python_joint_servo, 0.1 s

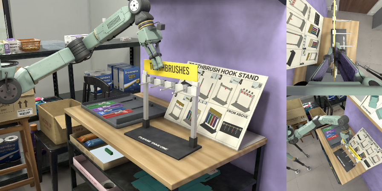R joints -12 109 64 64 75 94 13, 780 -311 1141, 13 -44 -89, -96 -28 0, 2. Torso joints 618. Base. Camera 221 -1261 1350, 44 85 -29, 89 -46 0
arm.servo_j([-0.214, 1.910, 1.123, 1.122, 1.312, 1.648, 0.228])
arm.gripper.move(0.002)
torso.move(0.618)
base.move(0.000, 0.000, 0.000)

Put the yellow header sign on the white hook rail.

arm.servo_j([-0.219, 1.902, 1.123, 1.134, 1.315, 1.642, 0.224])
arm.gripper.move(0.000)
